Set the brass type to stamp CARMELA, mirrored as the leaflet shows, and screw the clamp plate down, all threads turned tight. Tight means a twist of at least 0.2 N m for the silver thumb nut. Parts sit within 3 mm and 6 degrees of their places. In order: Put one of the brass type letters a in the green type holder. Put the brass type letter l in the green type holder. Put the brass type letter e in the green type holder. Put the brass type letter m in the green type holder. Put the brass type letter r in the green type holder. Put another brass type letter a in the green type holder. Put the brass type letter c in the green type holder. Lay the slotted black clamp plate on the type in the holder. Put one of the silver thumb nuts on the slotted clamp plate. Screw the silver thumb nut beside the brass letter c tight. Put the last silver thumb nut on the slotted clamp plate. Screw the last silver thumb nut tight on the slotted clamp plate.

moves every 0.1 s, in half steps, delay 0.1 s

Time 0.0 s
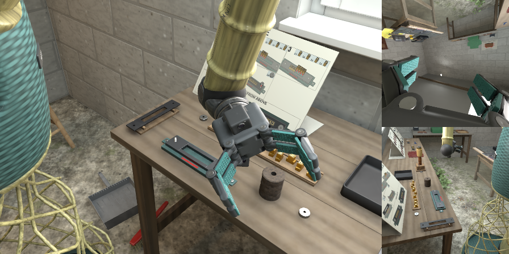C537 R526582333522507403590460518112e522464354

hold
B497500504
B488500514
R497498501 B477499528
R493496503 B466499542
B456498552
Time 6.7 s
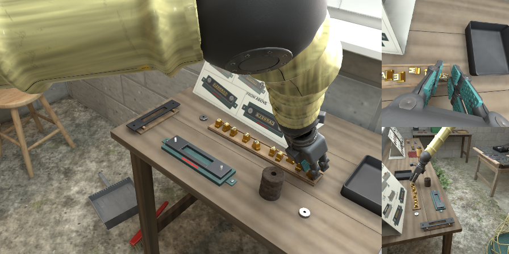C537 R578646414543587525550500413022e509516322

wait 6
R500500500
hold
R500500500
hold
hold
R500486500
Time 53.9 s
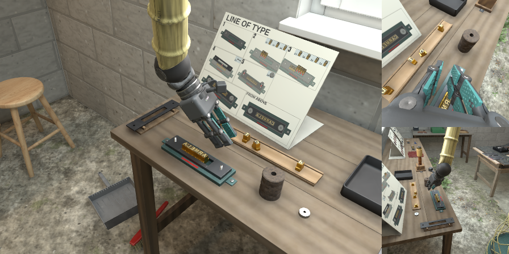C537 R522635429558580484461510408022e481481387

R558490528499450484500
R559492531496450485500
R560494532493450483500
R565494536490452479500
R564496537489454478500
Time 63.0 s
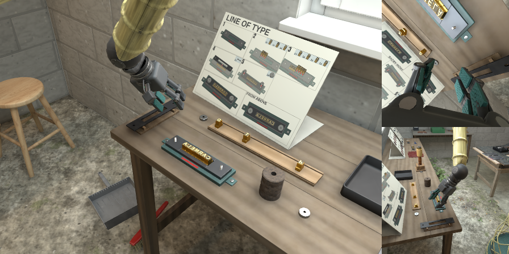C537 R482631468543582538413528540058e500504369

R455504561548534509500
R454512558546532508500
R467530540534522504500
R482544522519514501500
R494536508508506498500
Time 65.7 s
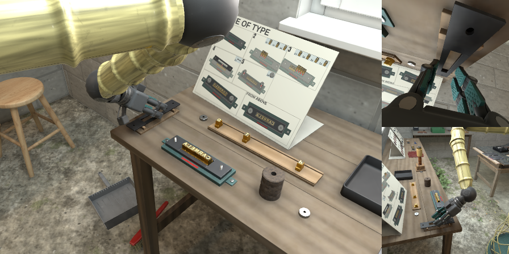C537 R471648481550567554427500568039e501535376

R499470497500498500500
R506446487500488500500
R514432473500476500500
R522450454500462500500
R526480442500452500500
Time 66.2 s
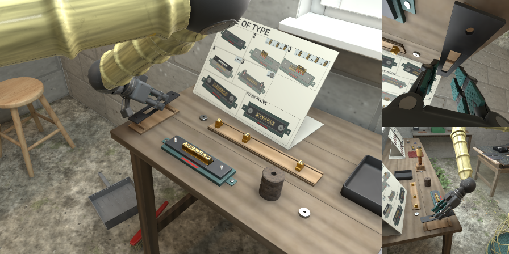C537 R473636475540567562416500554039e506524361

R523496438500446500500
R518498442500446500500
R519498452500448500500
R525496461500450500500
R532492471497452501500
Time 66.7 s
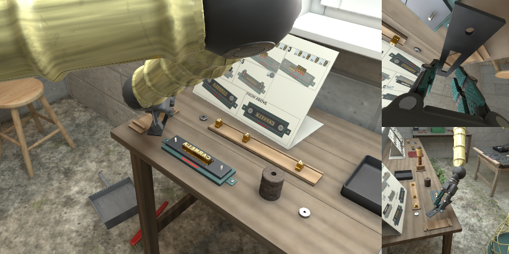C537 R480635461506567574400500508039e510519333

R539490479498452499500
R544486482500452500500
R546484479500452500500
R548486470498454499500
R549486458498454499500e499502473
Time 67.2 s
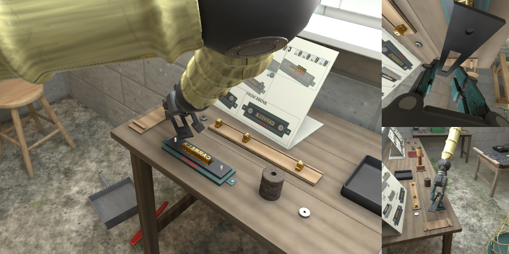C537 R492632455473567569407500463039e509514325

R545490439499454502500
R540498421499456502500
R532516412500462500500
R525534415500466500500
R513542446500478500500
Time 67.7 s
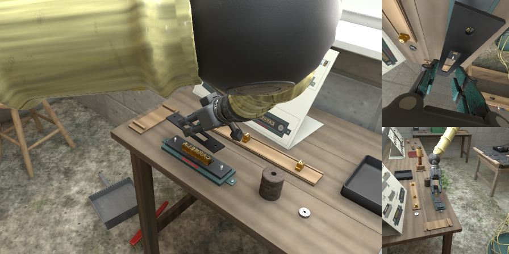C537 R502634434448567554428500431039e509519314

R504538481498492499500
R499524497
R497512501
hold
hold
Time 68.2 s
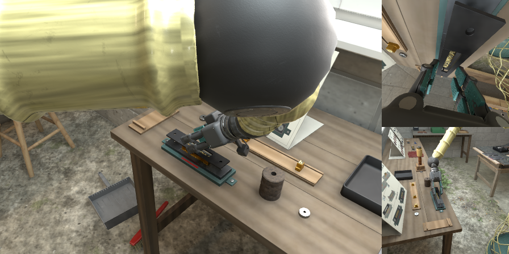C537 R503640432447567551431500428039e510522315

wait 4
R500498500
hold
hold
hold
R499502502
R501506503
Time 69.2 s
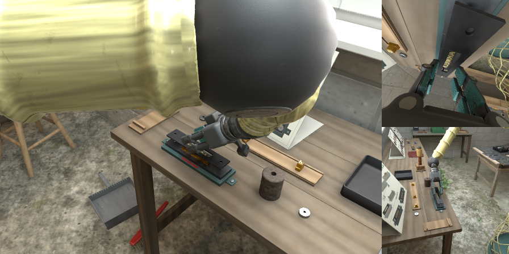C537 R503641432447567552430500428039e510522315

R499508504
R501508503
R500510500e501512498
R498510499
R498510499
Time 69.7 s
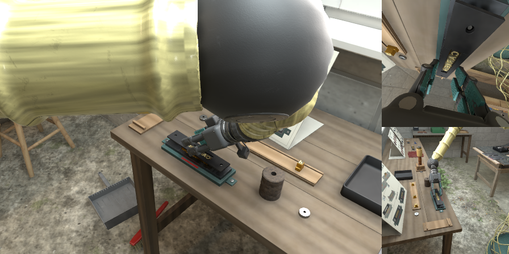C537 R503643432446567551431500428039e510525316

R497510501
R497510501
R500508500
R500506500
R500506500
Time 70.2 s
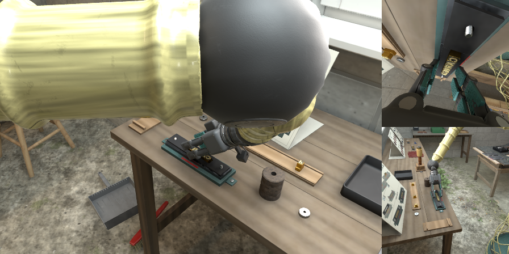C537 R503646433447567551431500428039e510526317

R500500500
hold
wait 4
R500498500
hold
hold
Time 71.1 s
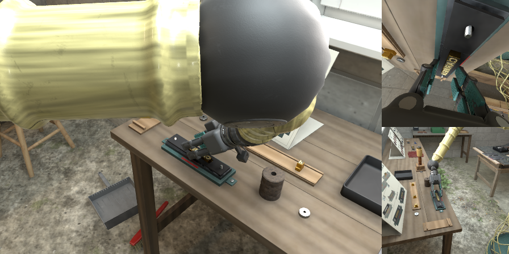C537 R503646432447567551431500428039e510526317

hold
hold
R499500502500500500510
hold
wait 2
R497492501
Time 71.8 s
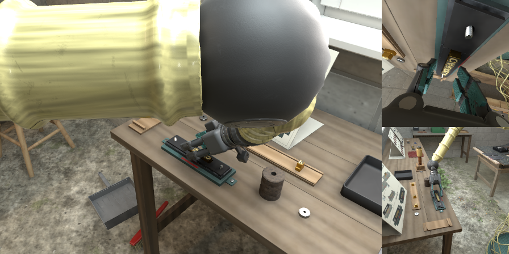C537 R503646433446567551431500428050e510526317

R497480501
R499466504500494493500
R501454516501480481500
R503456531503466471492
R505476542506456460500
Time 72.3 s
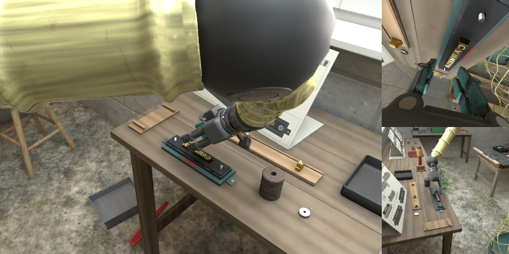C537 R503637436449573546442510419049e510517321

R506494543505450455500e494460571
R508502542505448455500
R508500542506446456500
R504500539507444459500
R505500538506442460500
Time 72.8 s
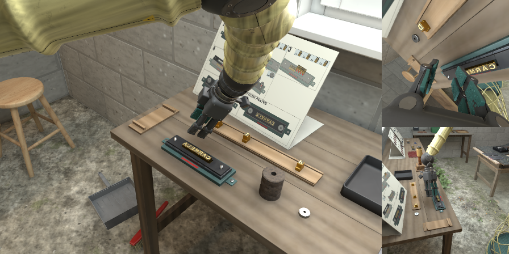C537 R505637447464589529497530405041e507508340

R508500537505440462500e487480564
R509500536503438463500e486482559
R508502535504436466500e486486559
R505500535502436470500e486490556
R507500536501436471500e486494551
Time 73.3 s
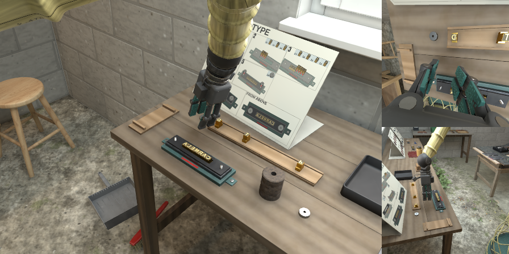C537 R508637457481597517561525424041e503504357

R507500536499434473500e486498551
R505502535498432474500e488502545
R505502535499432477500
R505500535499430480500
R503500534500432483500
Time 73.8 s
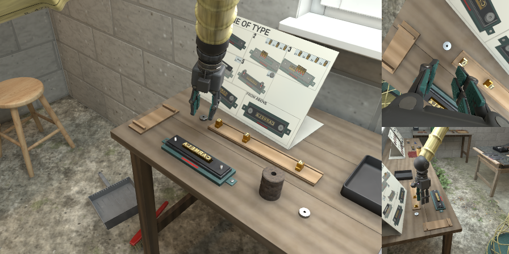C537 R509638467495599509598507480041e500505368

R502500536497432486500e495518525
R502500536496430488500e497526525
R504502537494432491500e495526528
R502504536492432494500e493528534
R502510536492434497500e494536533
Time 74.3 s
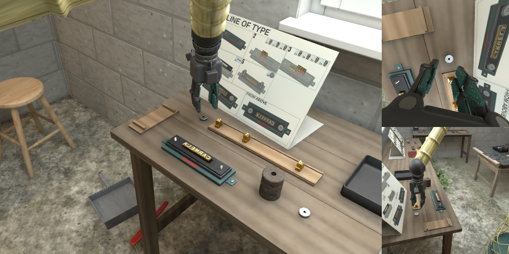C537 R510638476500600505592498538041e499510375

R500522532494442498500e496544531
R501538520496460499500e495542528
R500538510497476501500
R499522504
R499508502
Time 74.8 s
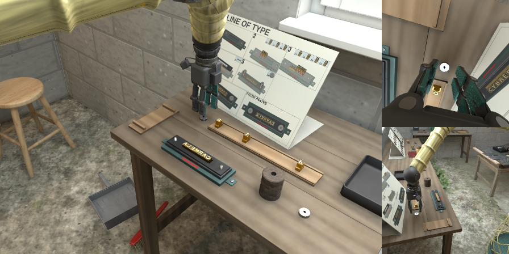C537 R510646482499600500569501572041e497521383

hold
hold
R497518498500500500493
R495534497
R497532498
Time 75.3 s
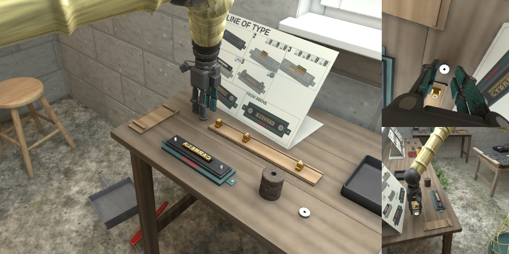C537 R510649482500600500569500572034e497522383

R500520500
R498514499
R498508499
hold
R499500502
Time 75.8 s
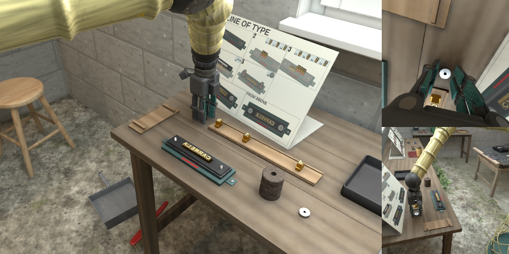C537 R510654481500600500569500572035e497526385

R497500501501500498466
hold
R500498500500500500500
hold
hold
hold
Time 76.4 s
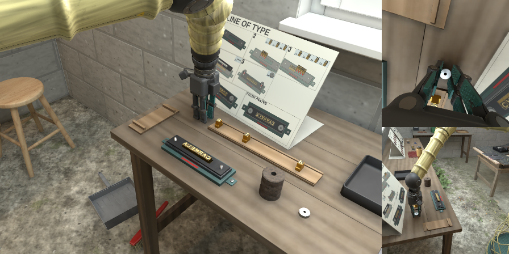C537 R510654482500600500569500572022e497525385

hold
R498486499
R498470499e504482488
R501444496501494498500e507468476
R503428485503486495500e510450461
R507440461508468489500
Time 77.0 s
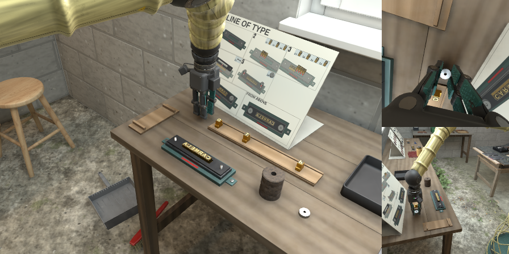C537 R510647481501600501568499573022e497521382

R513464436510452482500
R513482421508442481500
R513486419504438483500e521468410
R511486415497438486500e520478409
R509486414494438488500e514480413
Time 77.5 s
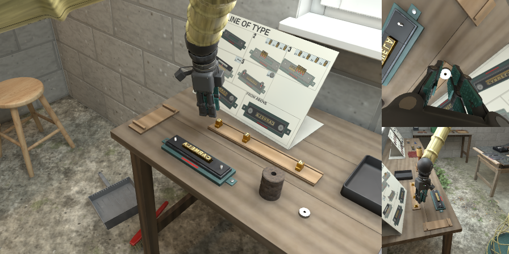C537 R514637461513598513522485596022e504506357

R506490411491438492500e511484418
R506492411487440494500e509488416
R506494411485444497500e508494422
R503498412484446501500e504496427
R502496413484448506500e503500429
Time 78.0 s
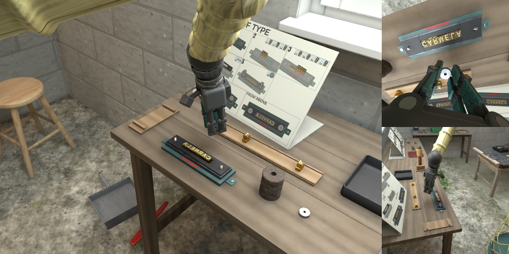C537 R516635437513599511464494593022e507503334

R499496414482452509500e503508429
R498510418483456515500
R499528428484462516500
R501536457490478510500
R500536486495492504500
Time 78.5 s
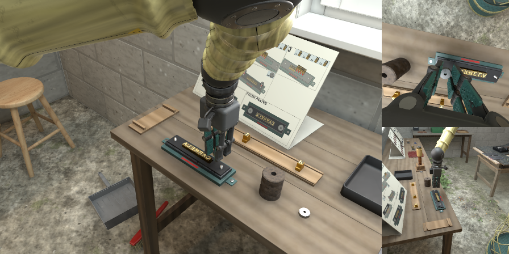C537 R516638415500600501429499571022e508508320

R498524499
R497510501
R498502499
hold
hold
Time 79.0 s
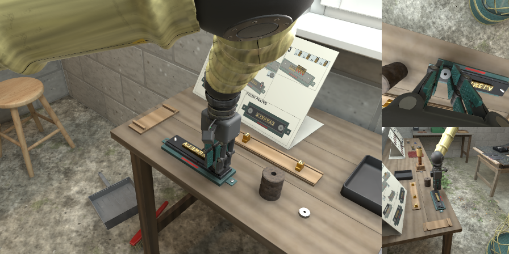C537 R516643414499600499428500570022e508509322

hold
R511500512501500498500e502510504
R521502522e503510517
R515504517
R503504507
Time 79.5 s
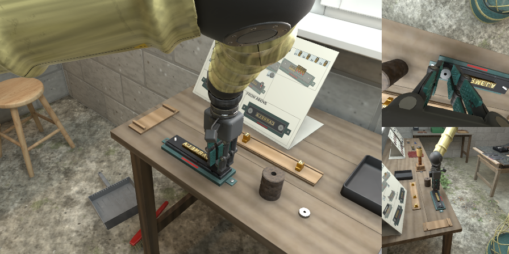C537 R519643417500600500428500570022e508510324

R497504498
R498504496
R497504498
R497506501
R499506502
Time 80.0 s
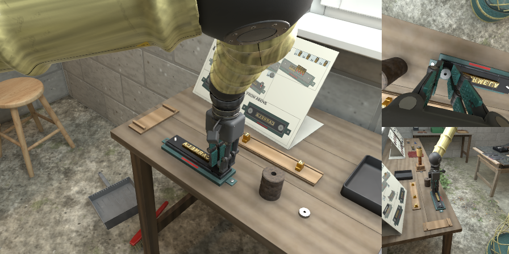C537 R519645417500600500428500570022e509511325

R499506502
R500504500
hold
hold
R499500502500542500500e493470527
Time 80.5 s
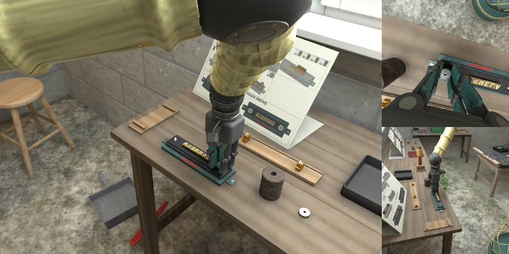C537 R519646417500600500428500570022e509511326

R499500502500586500500
R499500502500600500500
R497500501500600500500
R497500501500600500500e494480523
R497500501500602500500
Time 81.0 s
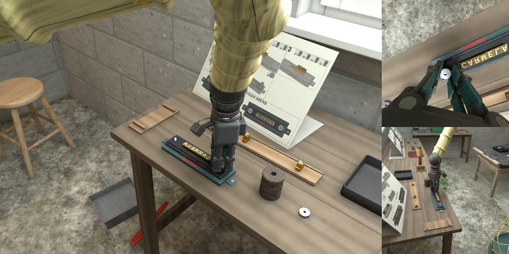C537 R519646417500600500500500600022e507504333

R497500501500604500500e492478529
R497500501500604500500e492478529
R497500501500606500500
R497500501500604500500e488474535
R496500502498604499500
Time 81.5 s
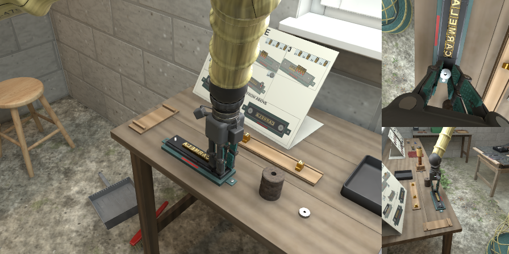C537 R519646417500600500589500545022e504496342

R496500502498608499500e482470546
R496500502500608500500
R497500501500610500500
R496500502498610499500
R496500502498608499500e475474561
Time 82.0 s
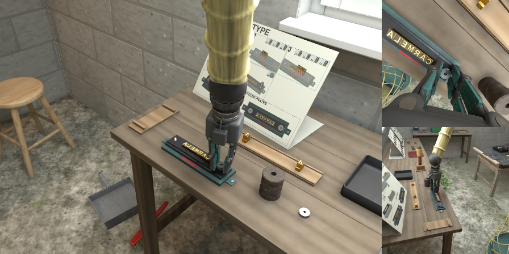C537 R519646417500600500589500454022e499489353

R496500502500610500500
R494500501500610500500
R494500501500608500500
R494500501499608502500
R494500501499610502500
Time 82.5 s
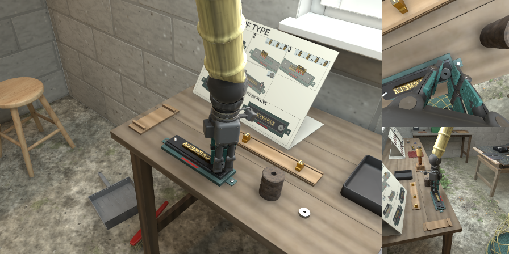C537 R519646417500600500493500400022e489482372

R494500501500610500500e470490554
R494500501498610499500
R494500501499608502500
R494500501500592500500
R494500501498548499500
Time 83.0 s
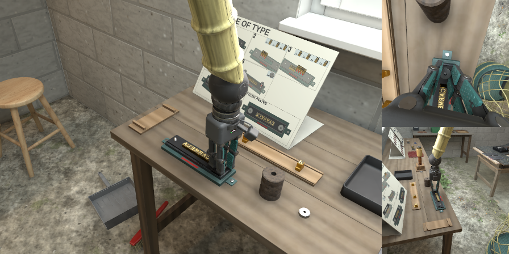C537 R519646417500600501412500453022e481480386

R494500501499514502500
hold
hold
R497500501499498502510
R497498501499496502509
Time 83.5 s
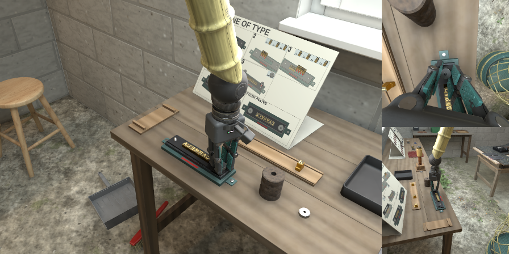C537 R519646417500600500409500459023e480480388

R499494502500476500500e512498479
R500490500502452501500
R500490500502424501500
R500492500500400500500
R499494502500390500500
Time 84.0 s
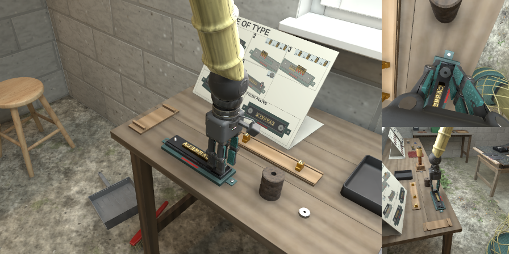C537 R519644417500600500445500416031e485479379

R497498501499388502500
R498500499500390500500e532516440
R500500500500392500500
R500498500500390500500
R499498502500390500500e533526435
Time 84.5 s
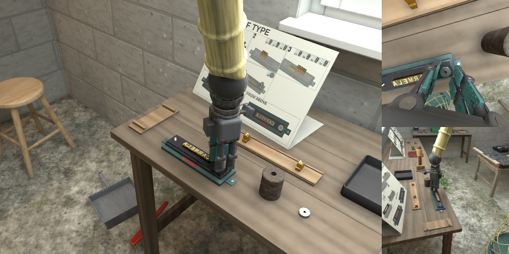C537 R519644417500600500548500412031e493483363

R499500502500392500500
R500500500500390500500
R498500499500392500500e526534438
R497500501500392500500
R500498500500392500500
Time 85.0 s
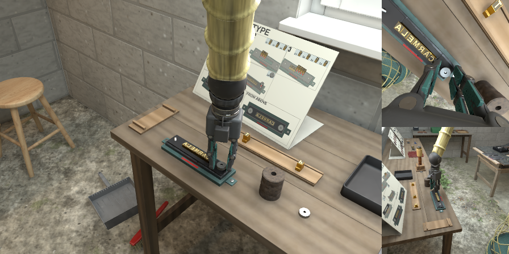C537 R519644417500600500599500488031e500489350

R500498500500396500500e518532454
R499500502499396502500
R498500499499394502500e515532461
R500500500500394500500
R497500501500396500500e510526468
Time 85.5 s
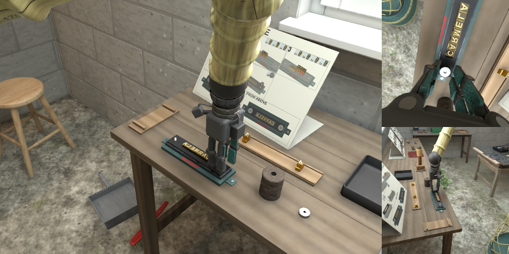C537 R519644417500600500554500584031e505499336

R497500501500398500500
R500498500500398500500
R499500502502398501500e506522477
R497504501500400500500e508532474
R498508499500408500500e509538472
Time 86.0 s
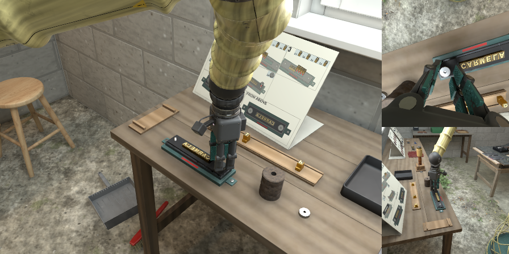C537 R519645417500600500460500592031e507506329

R500510500500426500500e507528483
R500510500500450500487e503516495
R497504501500474500500
hold
hold
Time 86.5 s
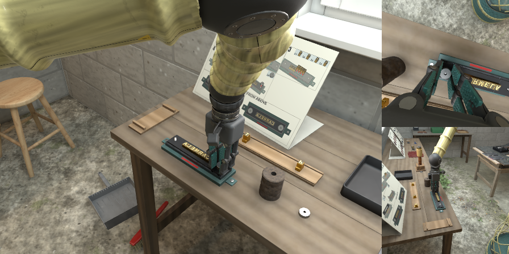C537 R519646417500600500427500568023e508510327

hold
hold
R497498501500544500500e493468531
R499498502500586500500
R499498502500600500500
R499498502500602500500
